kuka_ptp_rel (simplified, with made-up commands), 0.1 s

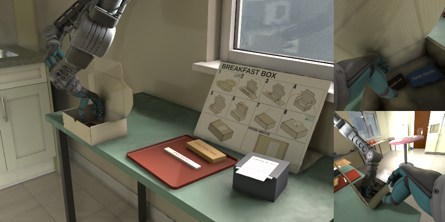R joints -61 48 17 105 118 -60 -61, 138 -339 1004, -38 58 -72, 83 56 1, 37, tips 15 21 125, 24 72 125, 6 72 125, -10 40 66. L joints 28 -5 -102 63 74 -59 -92, 104 -144 848, -1 -2 -100, 94 35 -2, 63, tips 15 -8 124, 21 -85 125, 4 -86 125, -13 -86 122. Torso joints 623. Base. Camera 507 1123 1330, -48 -81 -33, -86 51 0

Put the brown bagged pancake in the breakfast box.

R: PTP_REL {A1 0.18, A2 0.00, A3 -0.17, A4 -0.09, A5 -0.02, A6 0.03, A7 -0.02}
R: GRIP(36.5)
L: PTP_REL {A1 0.61, A2 2.80, A3 0.69, A4 5.18, A5 -1.09, A6 -1.45, A7 2.23}
L: GRIP(62.7)
